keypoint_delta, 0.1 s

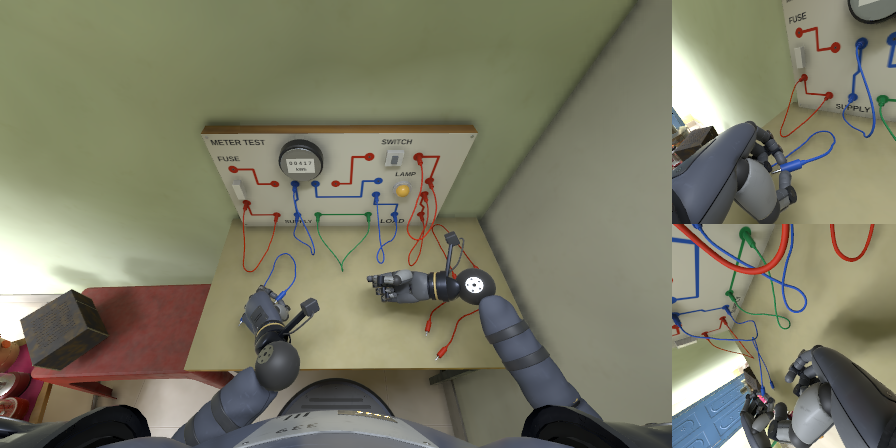R 75 539 261, -99 -12 -6, -14 89 43, 17, tips 17 25 106, 17 69 108, 6 43 74, -10 40 66, -21 39 59. L -146 609 240, 12 86 49, 78 23 -59, 2, tips 18 -34 106, 19 -57 108, 7 -45 65, -10 -42 58, -21 -41 52. Base. Head 0 52. Camera 694, 0 78 62, 100 0 0

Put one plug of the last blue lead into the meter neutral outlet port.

R500500500500496498499504502t500499500i500500500m500500500r500500500l500500500 L509491505504500498515501497t500499499i501505498m500500500r500500500l500500500 B500500500 E500500
